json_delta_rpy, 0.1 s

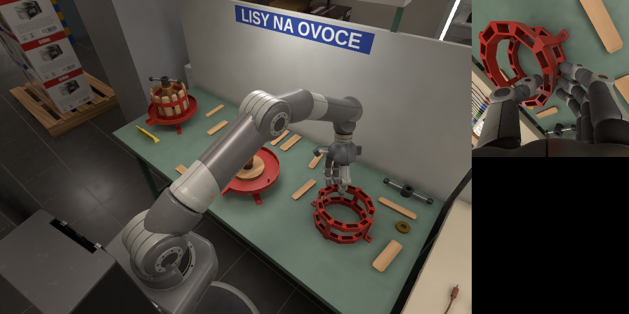R 632 -303 99, -33 -19 -93, 80 46 -38, 28, tips 0 -28 176, 30 25 178, 0 24 178, -30 24 178. Base. Camera -100 -361 926, 59 41 -70, 51 -86 -7

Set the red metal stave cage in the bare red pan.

{"arm": {"grip": 0.12, "thumb": {"thumb_x": 0.0, "thumb_y": 1.3, "thumb_z": 0.1}, "index": {"index_x": 0.0, "index_y": -1.4, "index_z": 0.0}, "middle": {"middle_x": 0.0, "middle_y": -1.5, "middle_z": 0.0}, "ring": {"ring_x": 0.0, "ring_y": -1.5, "ring_z": 0.0}}}
